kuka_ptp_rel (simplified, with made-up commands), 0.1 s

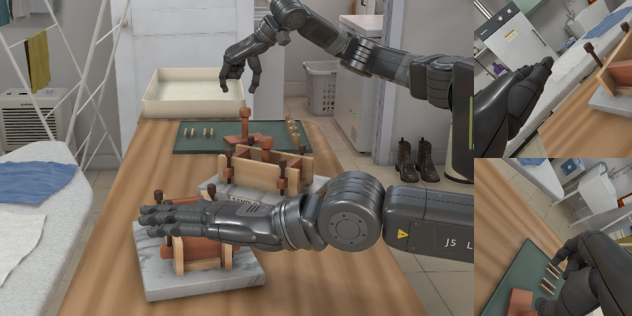R joints 88 84 -53 109 65 -89 27, 458 -496 176, 0 -24 -97, 98 -21 5, 32, tips 15 15 124, 15 79 125, 6 43 74, -10 40 66, -21 39 60. L joints 97 51 -88 83 98 -26 -10, 680 194 110, 39 -29 -88, -70 53 -48, 29, tips 55 -104 74, 26 -141 101, 4 -155 100, -17 -145 97, -40 -123 85. Torso joints 202. Base. Camera 806 837 506, -23 -91 -35, -97 25 0

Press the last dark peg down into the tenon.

R: PTP_REL {A1 -1.27, A2 2.62, A3 -0.58, A4 -0.36, A5 0.25, A6 2.77, A7 -1.87}
L: PTP_REL {A1 -0.02, A2 -0.03, A3 0.02, A4 -0.06, A5 0.04, A6 -0.01, A7 -0.06}
L: GRIP(29.5)
